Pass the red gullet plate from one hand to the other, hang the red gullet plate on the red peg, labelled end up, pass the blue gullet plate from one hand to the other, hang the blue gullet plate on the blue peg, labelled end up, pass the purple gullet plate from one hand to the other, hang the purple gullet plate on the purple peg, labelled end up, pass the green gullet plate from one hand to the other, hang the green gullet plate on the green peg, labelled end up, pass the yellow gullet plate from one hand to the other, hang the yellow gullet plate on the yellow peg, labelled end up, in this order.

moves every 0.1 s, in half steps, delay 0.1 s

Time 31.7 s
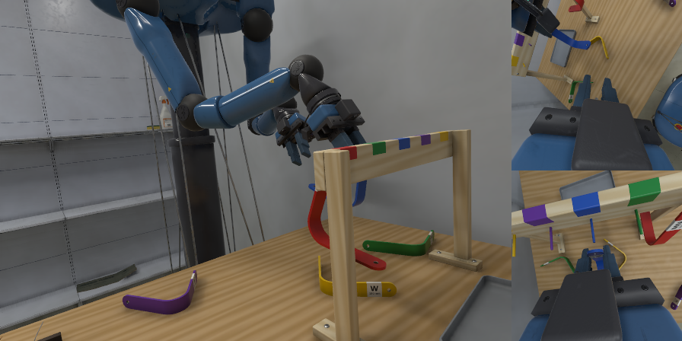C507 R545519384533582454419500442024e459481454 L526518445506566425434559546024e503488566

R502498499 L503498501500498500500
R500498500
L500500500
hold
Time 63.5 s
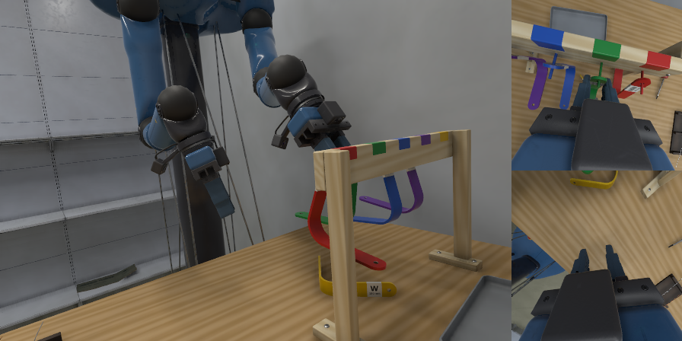C507 R480536395534594492507489401033e426491472 L535520369536578449419499441025e511463478

hold
L502498499497502499500
L500498500
L500500500500500500500
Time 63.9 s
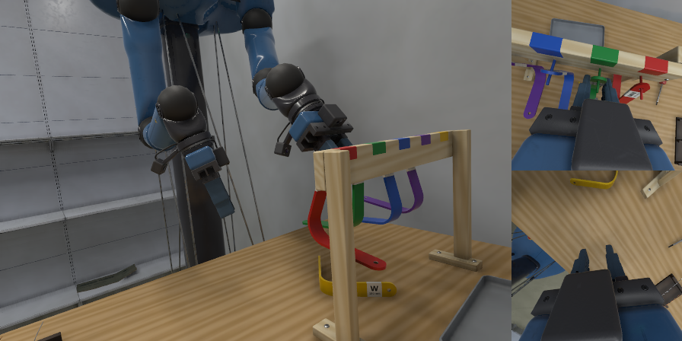C507 R480536395534594492507489401033e426491472 L536520368538575446419499442025e511464479

L498498501
L498498501500500500523
hold
hold
hold
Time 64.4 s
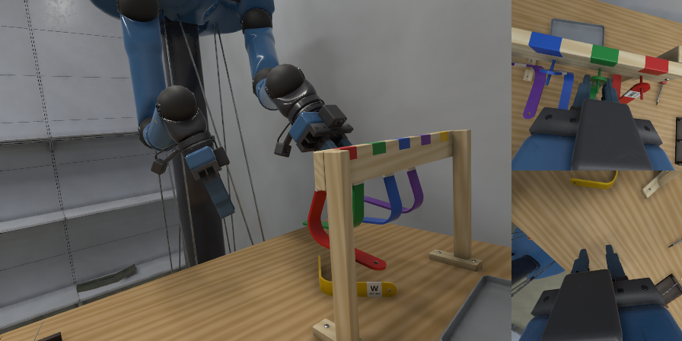C507 R480536395534594492507489401033e426491472 L536520367538575446419499442025e510464478

hold
hold
R501500502499498503500 L497500504
R508502503496494505500 L490494519
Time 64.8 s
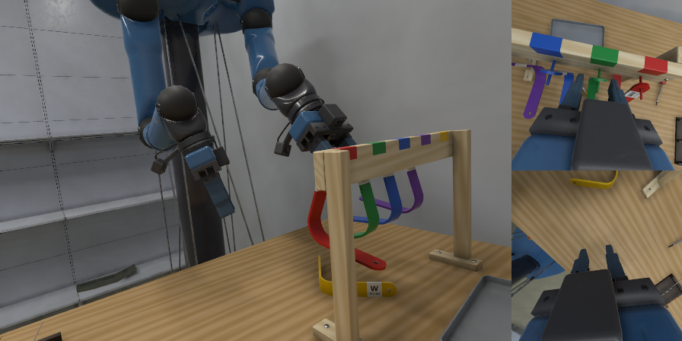C507 R480536395533594492507488401033e426491472 L536520368538575446419499442048e510464479

R517504507491490505500 L484486538499500503500
R526506511488486507500 L489480556498500505500
R530506514487482509500 L498476569498502510500
R535508515484478513500 L510472579500502513500
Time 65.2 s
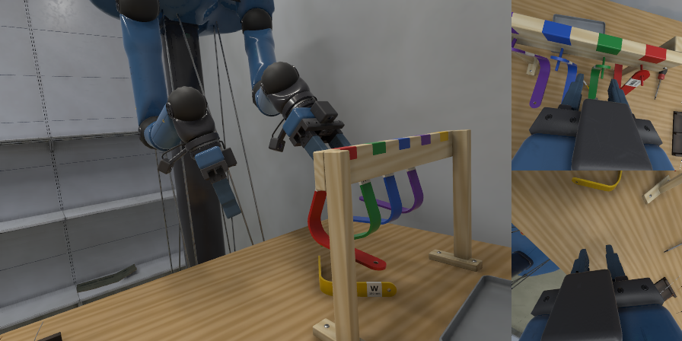C507 R483537396530595488515483403033e426491472 L533517375536575445419497442048e510472487

R541510514482476514500 L522470585499502516500
R544510515482474516500 L535468588498504517500
R542510516482474516500 L546470587499504519500
R542512516483474516500 L554470585499504519500
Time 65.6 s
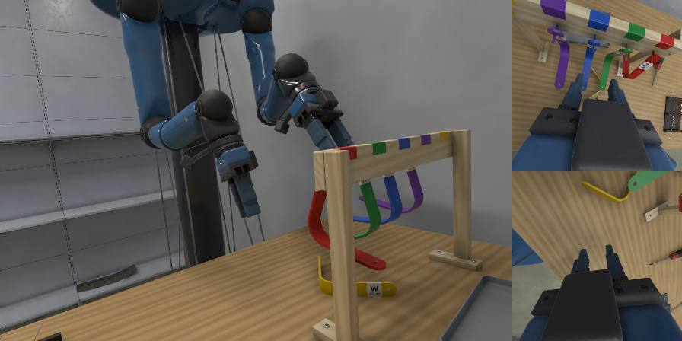C507 R493540400521596480537473411033e428491472 L539510396525579443418485444048e514484508

R541510514483474516500 L558470585500504518500
R542510516484474517500 L562470583500504518500
R542510516485474519500 L560472579499502519500
R541510514485474519500 L551476568499502516500
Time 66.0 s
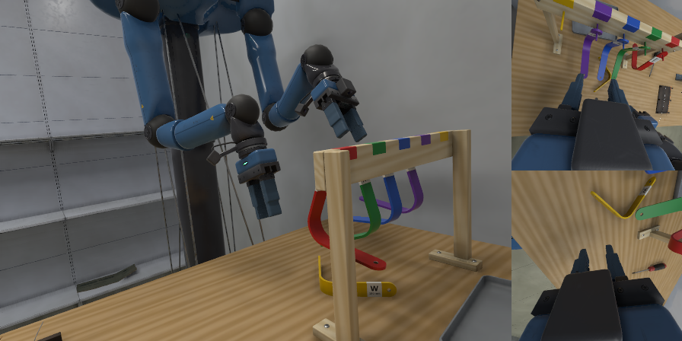C507 R501542403515595473555469423033e432491470 L549504412513581442419475447048e518486516

R541510514487476518500 L542480555500502513500
R541512514487476518500 L532484540500502509500
R541512514488474520500 L523490526499502507500
R541512514489474522500 L513494516
